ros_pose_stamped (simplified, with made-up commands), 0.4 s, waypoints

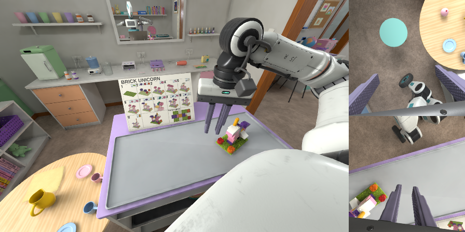R 281 -319 240, 0 0 -100, 72 69 0, 24. L 255 500 180, 0 0 -100, 84 -55 0, 128. Base. Head -37 40. Camera 138 -51 531, 61 -46 -65, -60 -80 0
right_pose: {position: {x: 0.2812, y: -0.3190, z: 0.2396}, orientation: {x: 0.392, y: 0.920, z: 0.000, w: 0.001}}
right_gripper: {position: 0.0245}
left_pose: {position: {x: 0.2552, y: 0.5000, z: 0.1797}, orientation: {x: 0.880, y: 0.475, z: 0.000, w: 0.002}}
left_gripper: {position: 0.1280}
base: {forward: 0.0000, left: 0.0000, turn_left: 0.000}
head: {pan: -0.648, tilt: 0.701}

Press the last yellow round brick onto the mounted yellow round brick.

finished: true
